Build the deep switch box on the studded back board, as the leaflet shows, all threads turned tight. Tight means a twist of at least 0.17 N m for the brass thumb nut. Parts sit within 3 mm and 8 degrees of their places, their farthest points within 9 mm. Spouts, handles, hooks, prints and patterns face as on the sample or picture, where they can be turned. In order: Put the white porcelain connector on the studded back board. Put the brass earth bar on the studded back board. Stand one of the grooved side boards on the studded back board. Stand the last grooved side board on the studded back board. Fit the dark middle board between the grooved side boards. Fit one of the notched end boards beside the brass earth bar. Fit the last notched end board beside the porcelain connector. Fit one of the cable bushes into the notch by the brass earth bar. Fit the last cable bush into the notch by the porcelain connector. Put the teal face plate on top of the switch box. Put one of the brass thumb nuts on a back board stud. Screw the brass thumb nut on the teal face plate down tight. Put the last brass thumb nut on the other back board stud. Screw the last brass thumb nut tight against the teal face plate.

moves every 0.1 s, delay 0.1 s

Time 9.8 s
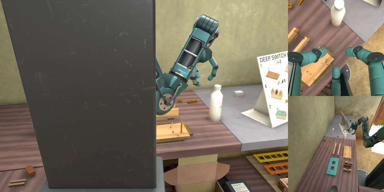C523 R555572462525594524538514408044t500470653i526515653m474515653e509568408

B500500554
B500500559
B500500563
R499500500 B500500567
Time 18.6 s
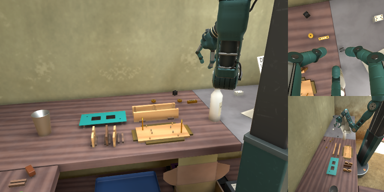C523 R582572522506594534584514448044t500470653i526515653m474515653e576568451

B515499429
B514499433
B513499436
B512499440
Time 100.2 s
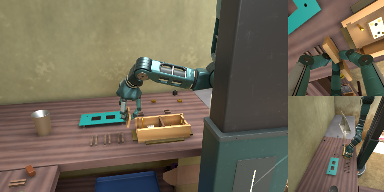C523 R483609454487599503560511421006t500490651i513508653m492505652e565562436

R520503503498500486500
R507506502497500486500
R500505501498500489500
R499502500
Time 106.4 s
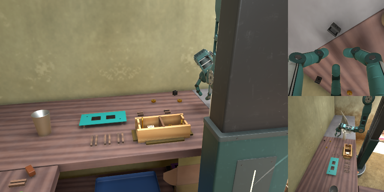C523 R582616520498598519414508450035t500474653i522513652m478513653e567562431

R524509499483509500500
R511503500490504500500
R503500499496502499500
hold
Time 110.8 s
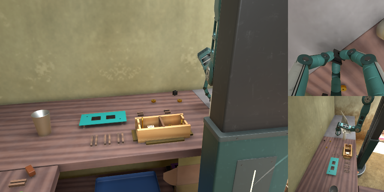C523 R588617519502600508410506456014t500487651i515509652m487508652e567562440

R454474489513478491500i481491489m520490488
R453485485510477489500i481491489m520490488
R456495480505476488500i481491489m520490488
R459499474500476488500i481491489m520491488
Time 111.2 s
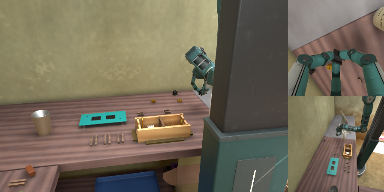C523 R570606515510595529429527435014t500487651i515509652m487508652e571561424

R462501467495477489500i481491489m520491488
R465501460492478490500i481491489m520491488
R469501453488477492500i481491489m520491488
R473501448486476495500i481491489m520491488
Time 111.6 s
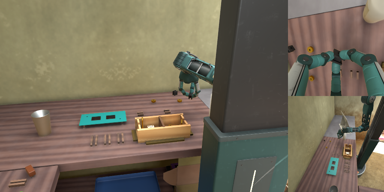C523 R554606501516594529459533415014t500487651i515509652m487508652e582559420

R478501443484476500500i481491489m520491488
R481501440484476504500i481491489m520491489
R486506445485478507500i480491489m520491488
R491511454486482507500i480491489m520491488
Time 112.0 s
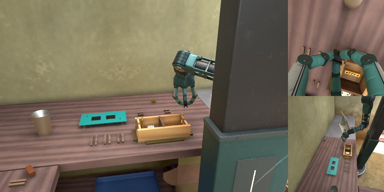C523 R544606478511598515492516402014t500487651i515509652m487508652e595556422

R494513469488488506500i480491489m520491488
R496512483490493504500i480491488m520491488
R498508493494498502500i480492488m520491488
Ri480492488m520491488
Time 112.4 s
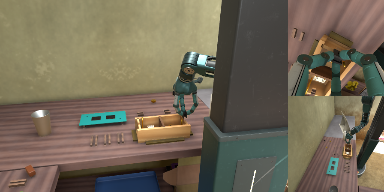C523 R541611464501600500511500401014t500487651i515509652m487508652e604552422

Ri480492489m520491488
Ri480492489m520491488
Ri480492489m520491488
Ri480492489m520492488
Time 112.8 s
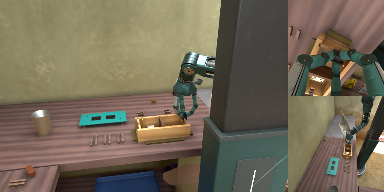C523 R541611463500600498511498401014t500487651i515509651m487508652e603552421

Ri480492489m520492488
R500500500501500501500i480492489m521492488
R501501501t500511494i480492489m521492488
R501503500i480492489m521492488
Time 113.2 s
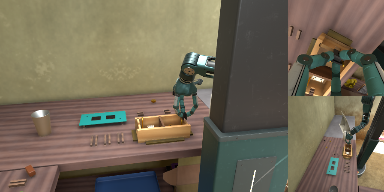C523 R541611463500600499511499401014t500487651i515509651m487508652e604552421

R500505500i480492489m521492488
R500507500i480492489m521492488
R500508500i480492489m521492488
R500507500i480493489m521492488
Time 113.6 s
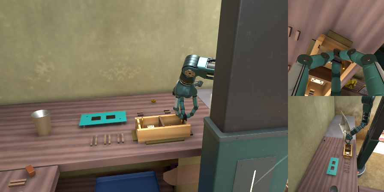C523 R541614463500600499511499401014t500487651i515509651m487508652e604552421

R500504500i480493489m521492488
Ri480493489m521492489
Ri480493489m521492489
Ri480493489m521492488
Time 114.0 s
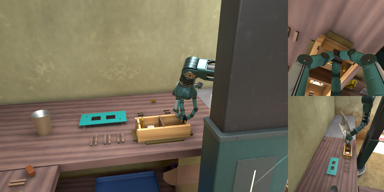C523 R541615463499600499511499401014t500487651i515509651m487508652e604552421

Ri480493489m521492488
Rt500506498i489496495m511496495
Rt500501500i499500500m501500500
Rt500499500i501500500m499500500
Rt500499500i501501500m499501500
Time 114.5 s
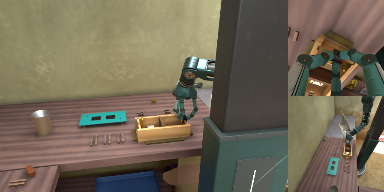C523 R541615463500600499511499401015t500486652i515509652m486508652e604552421

Rt500498499i501501499m499501499
Rt500497499i502501499m498501499
Rt500492500i505503500m495503500
Rt500492501
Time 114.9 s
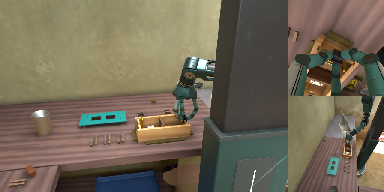C523 R541615463500600499511499401021t500483651i518510651m484510652e604552421

Rt500495501i503502501
Ri500500501m499501500
R500498500
R500494500t500499500
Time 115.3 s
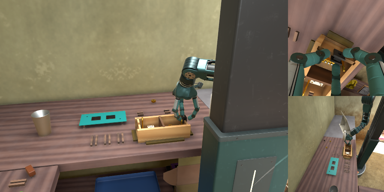C523 R541615463500600499511499401031t500477652i521512652m480512652e604552421

R500491500501500500500
R500489500
R500491500501501500500t500504500i495497500m504498500
R500495500500504500500
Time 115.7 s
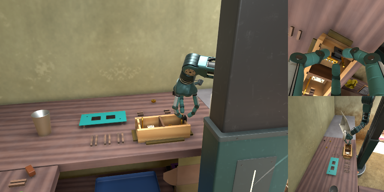C523 R541611463499600500511500401030t500477652i521512653m480512652e605552422

R500498500500508500500t500504500m504498500
R500499499500513500500t500504500i495497500m504498500
R501499499500517500500t500504500i495497500m504498500
R501500499500519500500t500504500i495497500m504498500
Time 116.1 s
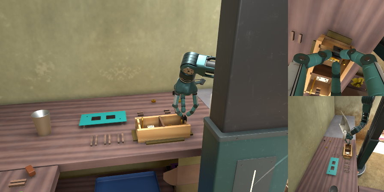C523 R541610463499600500497500400019t500482652i515509653m484509652e604553424

R501500499500519500500t500504500i495497500m504497500
R501500499500518500500t500504500i495497500m504497500
R501500500500515499500t500504500i495497500m504497500
R500501500500511499500t500504500i495497499m505497500
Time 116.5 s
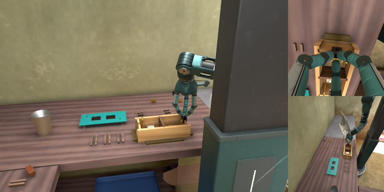C523 R542610463499600501470500405008t500487652i509505653m489506653e601554427

R500503500499506500500t500504500i495497499m505497500
R501505500t500504501m505497500
R501508500t500505500
R500512499t500502500m503498499
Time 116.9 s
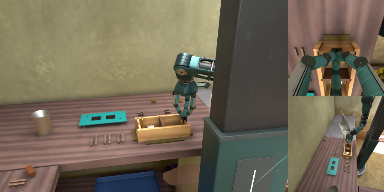C523 R542612463499600500463500407000t500491653i506504653m493504654e599555427

R500514499t500505497i493496496m507496496
R500511500m508496496
R500507501t500508496i489494494m511494494
Rt500510495i486492491m514492491
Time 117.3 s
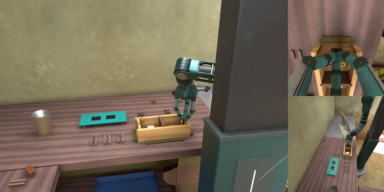C523 R542615463499600500463500407000t500492652i506504653m493504653e599555427

Ri486492492
hold
hold
R499498500503501501500t500507496i489494493m511494493
R499492503506501502500t500497499i500500497m500500497
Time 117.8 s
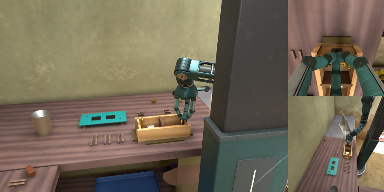C523 R542615463499600501462500407000t500493652i506503653m494504653e599555427

R497486512509503504500t500485500i513507499m488507499
R496484523511506506500t500482501i517510500m484509500
R495490536513510508500t500485501
R494497547514512508500
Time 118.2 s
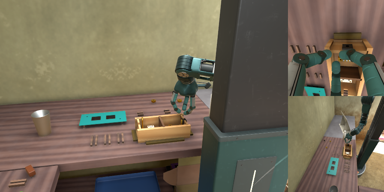C523 R540610470493599515456510411024t500478653i517510652m483510652e600555428

R495505550512512507500t500498500i503502500
R496510546509511506500
R499510534504508506500
R500506522501505506500
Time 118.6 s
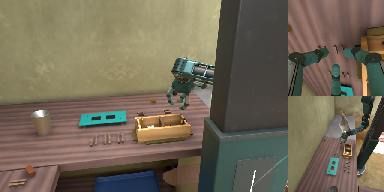C523 R538612490487594531441517421035t500474653i523513652m478513653e591557421

R501502510
R501500503500501501500
R500500500
hold
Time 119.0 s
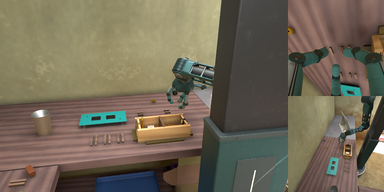C523 R538613494484594531437514423036t500474653i523513652m478513653e587558420

hold
hold
hold
R500500499
hold
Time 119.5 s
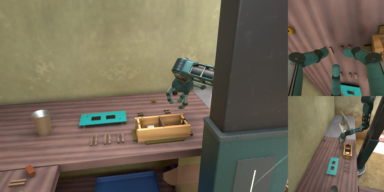C523 R538613494484594531437515423036t500474653i523513652m478513653e587558420

hold
hold
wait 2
Re500506500
R500499500e500512500
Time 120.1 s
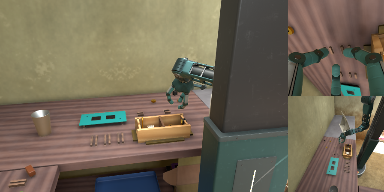C523 R538613494484594531437515423036t500474653i523513652m478513653e587558420

Re500516500
Re500518500
Re499520501
Re499521501
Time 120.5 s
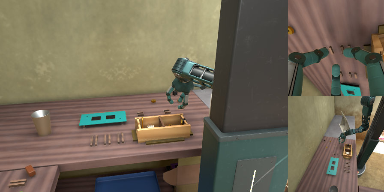C523 R538613494484594531437515423036t500474653i523513652m478513653e587564420

Re498521502
R500500500e498520502
Re497517502
Re498514502
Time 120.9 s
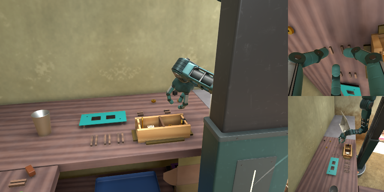C523 R538613493484594531437514423036t500474653i523513652m478513653e586573420

R500501500e498510502
Re499506501
hold
hold
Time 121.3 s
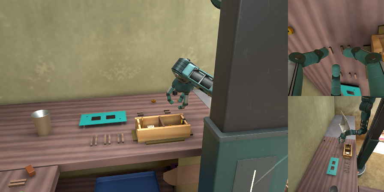C523 R538613493484594531438515423036t500474653i523513652m478513653e586577421

R499500506503501500500
R499500515506502499500
R499501528507503500500
R500501540507504501500
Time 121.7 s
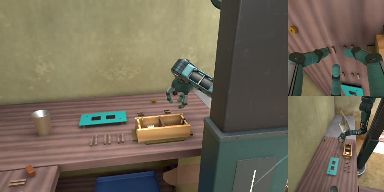C523 R538613496485592535437518425036t500474653i523513652m478513653e585578422

R501501548506505501500
R502500552504506501500
R503500554502506501500
R504500555500506501500
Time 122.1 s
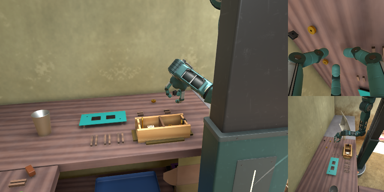C523 R538613515486589543431522431036t500474653i523513652m478513653e574580428

R505500555497506500500
R506500556494506499500
R507502556490506498500
R509505555487506498500
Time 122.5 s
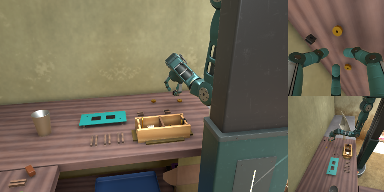C523 R540614539489591540426519436036t500474653i523513652m478513653e562580447

R509510551486506498500
R509514546485505497500
R507512535485504497500
R505507524486503497500
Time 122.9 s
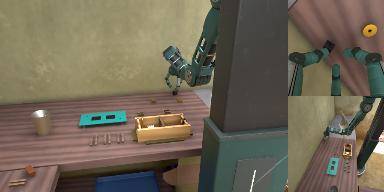C523 R544618560495598521421509440036t500474653i523513652m478513653e554570475

R503503511491501498500
hold
hold
hold
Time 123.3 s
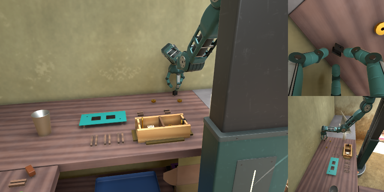C523 R546620566498600507420503440036t500474653i523513652m478513653e552561488

R500503500
R500508500
R500513500
R500516499t500504500i498499500m503498500
